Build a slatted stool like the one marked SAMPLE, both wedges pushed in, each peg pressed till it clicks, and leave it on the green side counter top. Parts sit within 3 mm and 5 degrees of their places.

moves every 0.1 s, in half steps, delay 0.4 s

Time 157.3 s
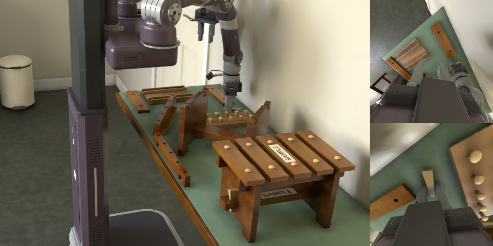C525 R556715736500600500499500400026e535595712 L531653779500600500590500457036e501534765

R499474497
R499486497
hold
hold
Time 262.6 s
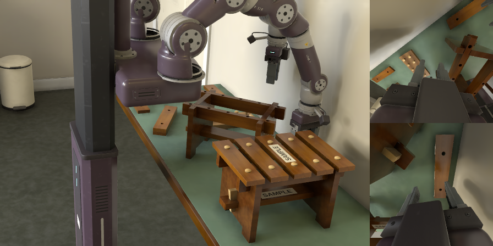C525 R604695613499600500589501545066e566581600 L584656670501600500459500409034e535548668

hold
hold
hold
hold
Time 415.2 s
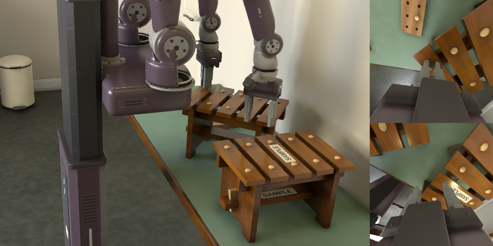C525 R559654577500600500590500457057e525536570 L527662669502600503533502406014e506539663

hold
L498500499
L498498499
L498490499498500499500
L498484499
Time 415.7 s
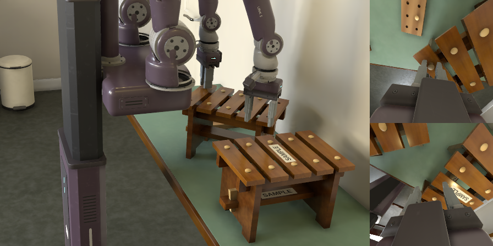C525 R559654577500600500590500457057e525536570 L527662669501600503533502406022e506539663

L497484501497498501500
L498486499497498501500
L498492499
hold
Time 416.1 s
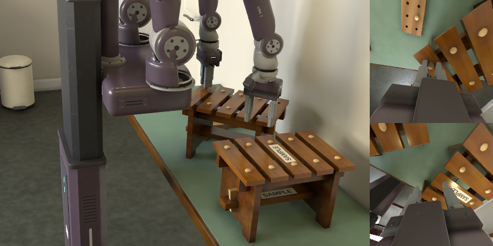C525 R559654577500600500590500457057e525536570 L527661669502600502533501406022e505538663

hold
L498498499498500499478
hold
hold
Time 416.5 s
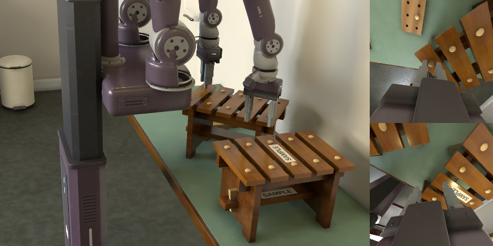C525 R559654577500600500590500457057e525536570 L527659669501600501534500406022e504536663

hold
hold
hold
L498500499
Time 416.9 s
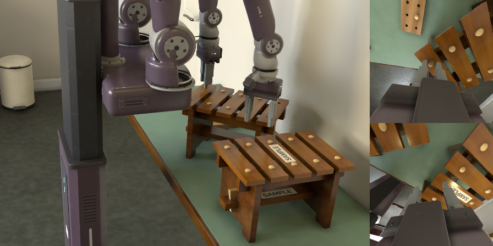C525 R559654577500600500590500457057e525536570 L527659669501600500534499406022e504536663

L498506499
L497512501
L497516501
L498518499
L498522499
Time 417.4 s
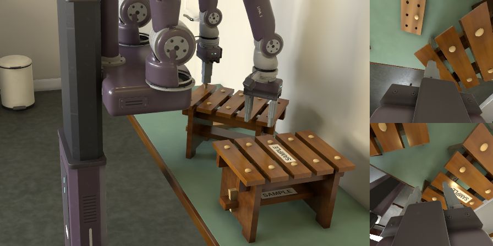C525 R559654577500600500590500457057e525536570 L527659669501600500534499406000e504536663

L498524499
L498518499
L498512499
hold
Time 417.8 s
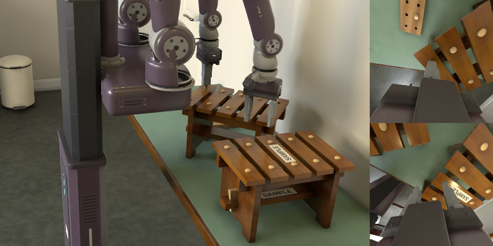C525 R559654577500600500590500457057e525536570 L527661669501600500534500406000e506538664

hold
L500494500
L505478504
L523472519
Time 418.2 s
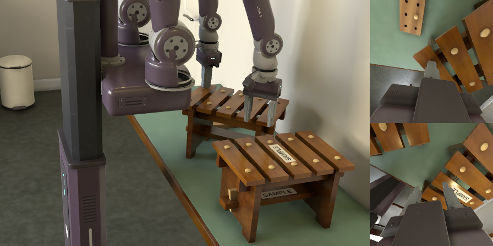C525 R559654577500600500590500457057e525536570 L527663669502600500534500406000e507539664

L542476535501500503530
L567486555
L586496568
L594502575
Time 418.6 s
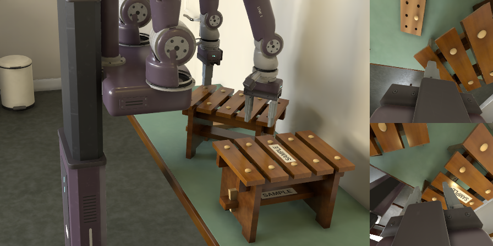C525 R559654577500600500590500457057e525536570 L528660670501600500533499406000e505538664

L597506577
L592524573
L583550565
L564580552
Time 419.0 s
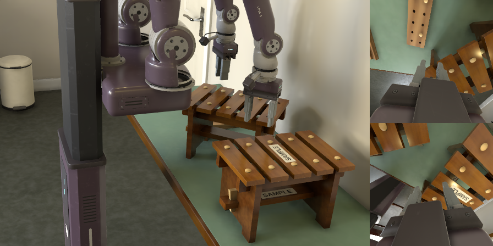C525 R559654577500600500590500457057e525536570 L544658682500600500533500406030e510540669

L549600540
L541608532
L536608528
L531596524
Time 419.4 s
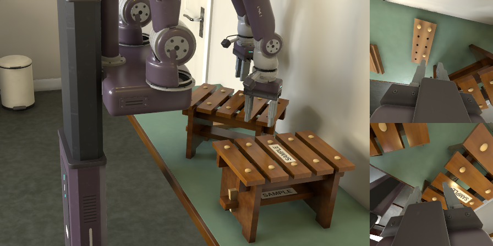C525 R559654577500600500590500457057e525536570 L563666697499600499533500406030e521553678

L525578520
L518556515501500496500
L512538509502500494500
L507518505
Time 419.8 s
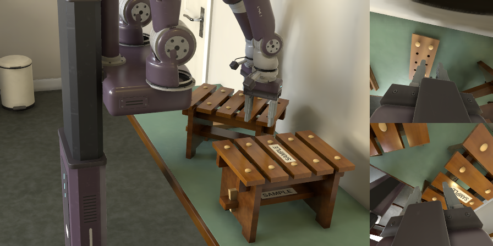C525 R559654577500600500590500457057e525536570 L572689704499600499533500406030e531576684

L502504501
hold
hold
hold
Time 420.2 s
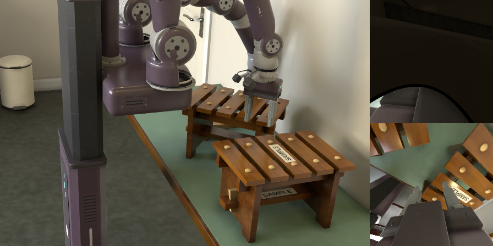C525 R559654577500600500590500457057e525536570 L576700707500600500533500406030e533591686

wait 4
L498508499
L497518497
L497522497
L501520498500500500500
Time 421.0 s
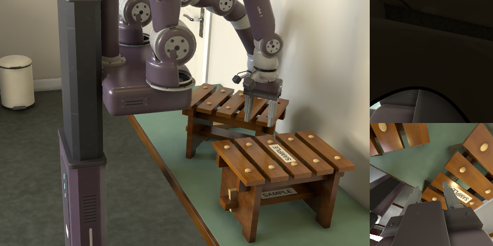C525 R559654577500600500590500457057e525536570 L576700707501600500533500406030e533591686

L498518499
L498512499
L498506499
hold
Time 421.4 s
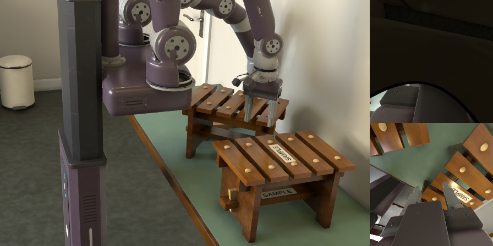C525 R559654577500600500590500457057e525536570 L576703707501600500533500406030e533594686

hold
L498498499500500500470
hold
hold
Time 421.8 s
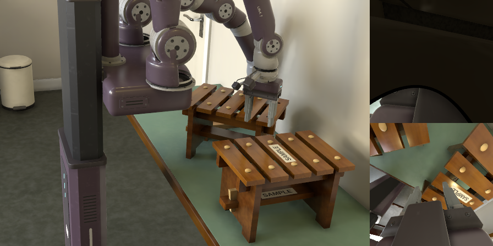C525 R559654577500600500590500457057e525536570 L576707707501600500533500406030e533598686

hold
L498496499
L498490499
L498482499
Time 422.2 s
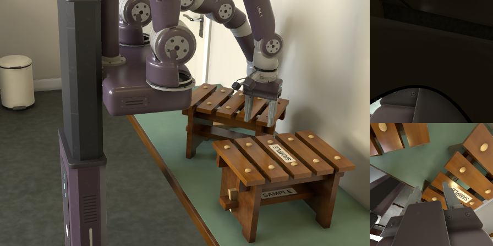C525 R559654577500600500590500457057e525536570 L576707707501600500533500406014e533598686

L498474499
L498470499
L498468499
L498470499
L498480499
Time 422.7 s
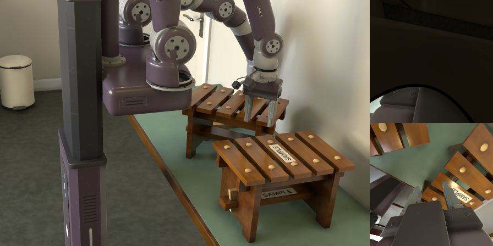C525 R559654577500600500590500457057e525536570 L576705707501600500533500406014e533596686

hold
hold
hold
R503498486 L498480489
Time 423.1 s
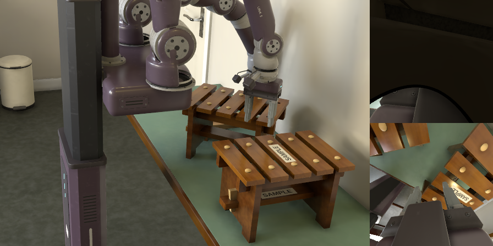C525 R559654577500600500590500457057e525536570 L576699707501600500533500406014e533590686

R509498469498500499500e519496490 L498460478499500502500e498482493
R514498450 L497436463
R519500439 L497418450
R521500437 L496404441
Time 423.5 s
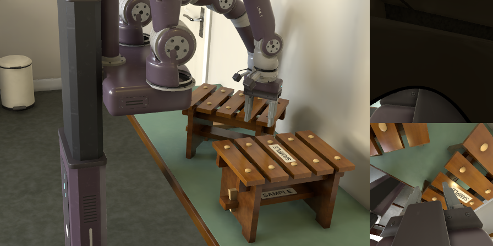C525 R559654577500600500590500457057e525536570 L576698707501600500533500406014e533589686

R518498445 L497396439
R513498458 L495394438
R508498473 L497396435
R503498486 L496406424
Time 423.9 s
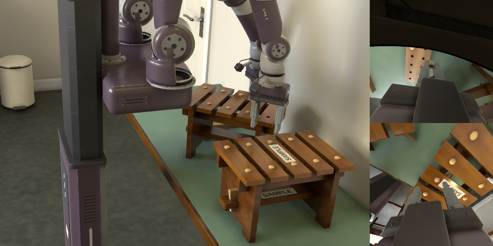C525 R563655566500600500590500457057e528536566 L576683698501600500533500406014e531578681

L496418413
L495438400
L495458387
L495478381
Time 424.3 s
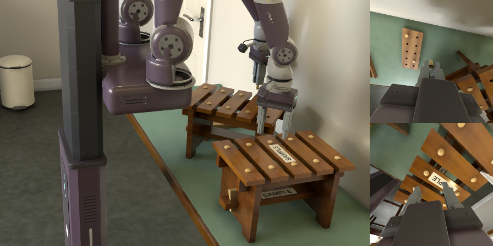C525 R565655558500600500590500457057e530537561 L575661684501600500533500406014e527558672

L494494378500502500500
L494504378
L495506376498500499500
L496510379
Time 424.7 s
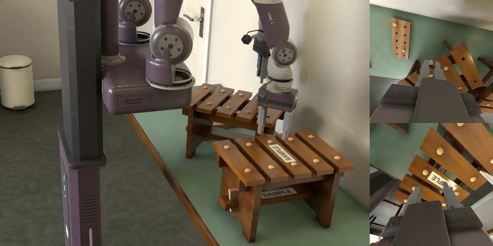C525 R565655558500600500590500457057e530537561 L575650662500600500533500406014e522548659

L496514385
L495514400
L496512418
L497510439497500497500
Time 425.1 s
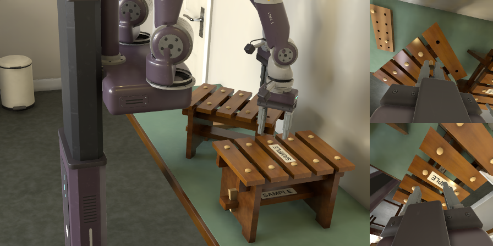C525 R566655558500600500590500457057e530537561 L574650636500600501533501406014e522547645

L496508460497500497500
L497502480497500497500
hold
hold
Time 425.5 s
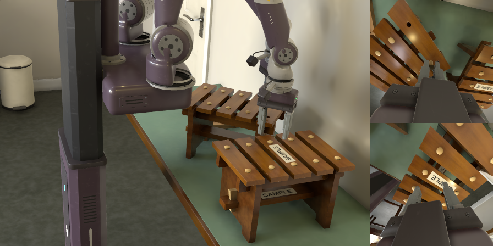C525 R566655558500600500590500457057e530537561 L573654616500600500533500406014e523551633

hold
hold
hold
L497498503
hold
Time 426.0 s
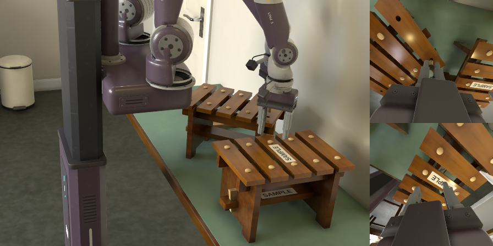C525 R566655558500600500590500457057e530537561 L573654612502600499533498406014e522552631

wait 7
L497500501
L496504500
L496508499497500501500
L496510499
L496510499
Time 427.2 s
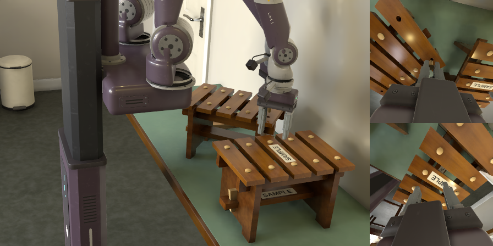C525 R566655558500600500590500457057e530537561 L573654612502600499533498406014e522552631

L496510499
L496508500
L497508501
L497508501
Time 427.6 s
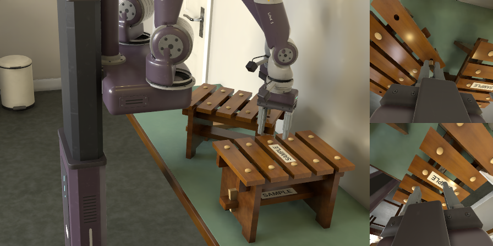C525 R566655558500600500590500457057e530537561 L573656611501600498533498406014e523553631

L497510501
L497510501
L497510501
L497508501
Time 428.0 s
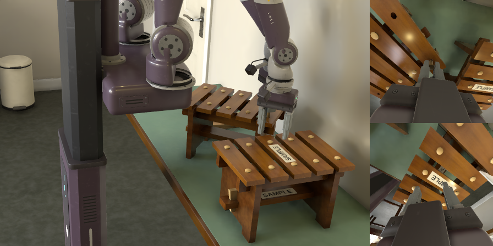C525 R566655558500600500590500457057e530537561 L573658611501600498533498406014e524555630

L497510501
R497498501 L497512501
hold
hold
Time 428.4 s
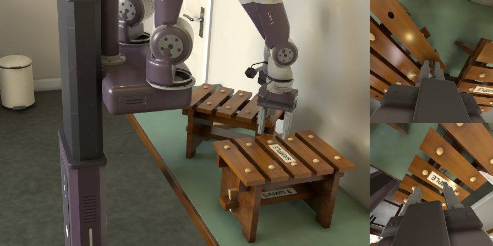C525 R566655558500600500590500457057e530537561 L573661611501600498533498406014e524556630

hold
L497498501
hold
hold
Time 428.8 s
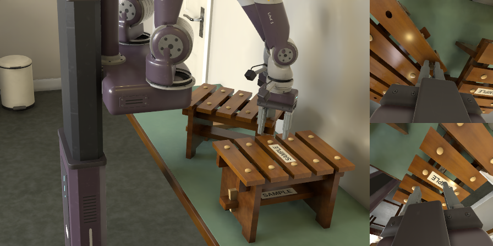C525 R566655558500600500590500457057e530537561 L573662611501600498533498406014e525557630

hold
L497498501500500500510
L497498501500500500508
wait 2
L497496501
L497490501
L497484501
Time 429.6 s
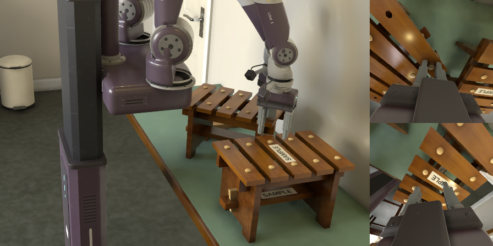C525 R565654558500600500590500457057e530537561 L573662611501600498533498406022e525557630

L499482502502500501500
L499484504
hold
hold
L496500500500500500478
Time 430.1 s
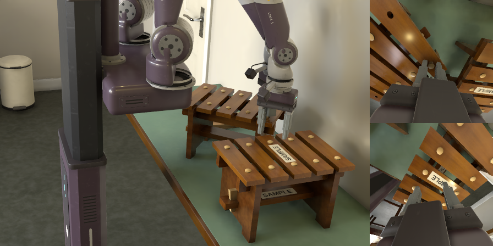C525 R565655558500600500590500457057e530537561 L573661611501600498533498406022e524556630

hold
L497498501
hold
hold
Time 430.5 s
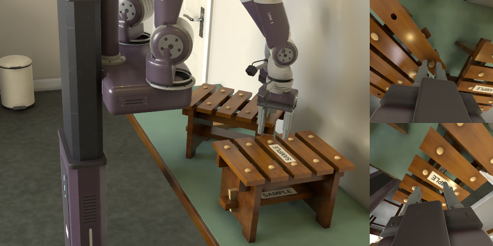C525 R565654558500600500590500457057e530537561 L573659611501600499533499406022e524555630

L497504501
L497512501
L497516501
L496518500
L496524500
